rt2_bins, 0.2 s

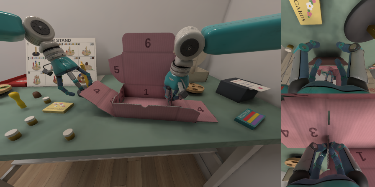R 495 -153 891, 26 -4 -97, 78 59 18, 1, tips 0 -7 121, 7 0 123, 0 7 121, -8 0 123. L 529 226 927, -6 -37 -93, 80 54 -27, 59, tips 0 36 123, 36 0 123, 0 -36 123, -36 0 123. Base. Head -3 30. Camera 165 -5 1106, 87 -5 -50, -5 -100 0

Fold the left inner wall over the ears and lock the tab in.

0 128 128 127 128 128 128 255 128 128 128 128 128 128 128 128 128 128 128 128 127 117 123 130 128 128 135 128 128 128 128 128 128 128 128 128 128 128 128 128 128 128 128 128
